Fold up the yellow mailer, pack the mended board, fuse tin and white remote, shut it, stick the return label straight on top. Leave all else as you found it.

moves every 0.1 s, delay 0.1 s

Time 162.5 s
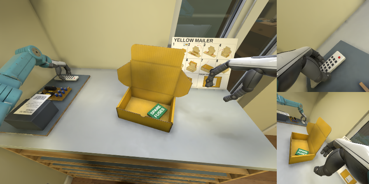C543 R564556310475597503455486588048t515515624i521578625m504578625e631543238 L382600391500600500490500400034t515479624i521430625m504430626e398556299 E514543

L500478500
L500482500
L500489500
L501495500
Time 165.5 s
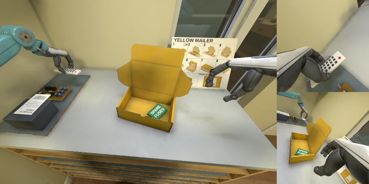C543 R564556310475597503455486588048t515515624i521578625m504578625e631543238 L405578375499600500474500403034t515479624i521430625m504430626e382546284 E514543

L545500467500510499500
L544500466499510499500e493495489
L544500467499510499500t502475493
L545500467499510500500
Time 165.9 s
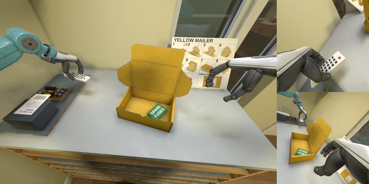C543 R564556310475597503455486588048t515515624i521578625m504578625e631543238 L424578361500600501461500408034t515479624i521430625m504430626e378545278 E514543

L545500467499510500500
L545500467500509499500t503474493i499515496
L544500467500509499500
L544500467499510500500
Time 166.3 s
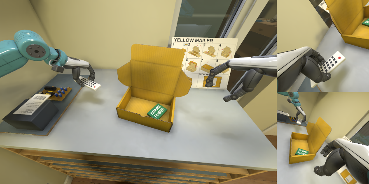C543 R564556310475597503455486588048t515515624i521578625m504578625e631543238 L443578347500600501448500414034t515479624i521430625m504430626e378545278 E514543

L545500468499511500500
L546500470499513499500
L546499476500515499500e519503524
L544499482500517500500
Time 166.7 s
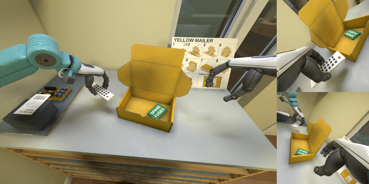C543 R564556310475597503455486588048t515515624i521578625m504578625e631543238 L462578333500600500435500424034t515479624i520430625m504430626e382547284 E514543

L541500488500518500500
L537501493499518500500
L537500497499518499500
L540499500500517499500
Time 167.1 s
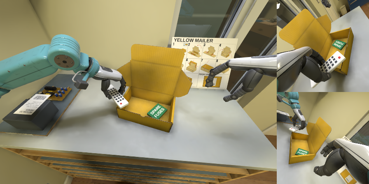C543 R564556310475597503455486588048t515515624i521578625m504578625e631543238 L480578328500600500418500443034t515479624i520430625m504430626e392549296 E514543

L543500505500513500500
L543501510500507500500
L533510511
L520522507
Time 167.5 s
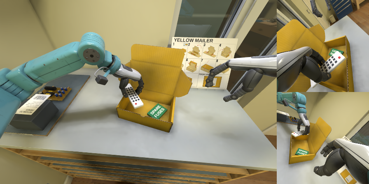C543 R564556310475597503455486588048t515515624i521578625m504578625e631543238 L497578330500600499408499460034t515479624i520430625m504430626e408552306 E514543

L508531503e503512499
L502535501
L499534501
L498531500
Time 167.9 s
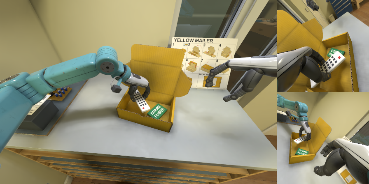C543 R564556310475597503455486588048t515515624i521578625m504578625e631543238 L503590332500600500408500460034t515479624i520430625m504430626e412557307 E514543

L498525500
L499520500
L499516501
L499514500
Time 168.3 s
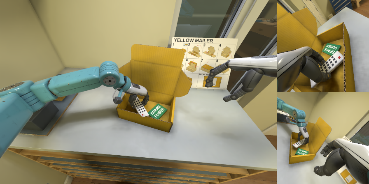C543 R564556310475597503455486588048t515515624i521578625m504578625e631543238 L502601332500600500408500460034t515479624i520430625m504430626e411562305 E514543

L500509500
L500504500
hold
hold
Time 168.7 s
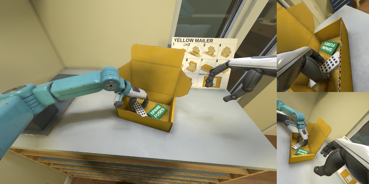C543 R564556310475597503455486588048t515515624i521578625m504578625e631543238 L502605332500600500408500460034t515479624i520430625m504430625e410564305 E514543

Lt501483496i500510497m500506498
Lt500496500i500502500m500502500
Lt500501500i500499500m500499500
Lt500501500i500499500m500499500
Lt500501500i500498500m500498500
Lt500502500i500498500m500497500
Lt500506500i500493500m500493500
Lt500505500i500494500
